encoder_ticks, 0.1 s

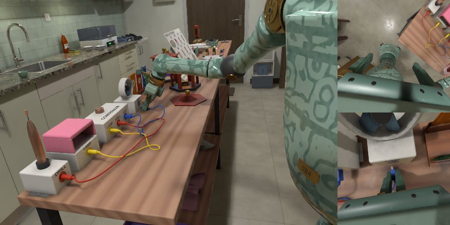R joints 11 52 22 68 73 -81 11, 431 -691 19, 44 -16 -88, -33 -95 1, 11. L joints 139 7 -97 77 -90 121 -152, 412 -6 437, 0 0 -100, 0 -100 0, 110. Torso joints 349. Base. Camera 444 366 406, -10 -92 -37, -99 14 -9
2172,2635,2293,2819,2880,1127,2168,11,3624,2131,941,2924,1019,3430,323,110,349,0,0,2048

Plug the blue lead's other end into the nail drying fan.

2120,2625,2319,2886,2833,1120,2306,8,3624,2131,941,2924,1018,3430,323,110,349,0,0,2048
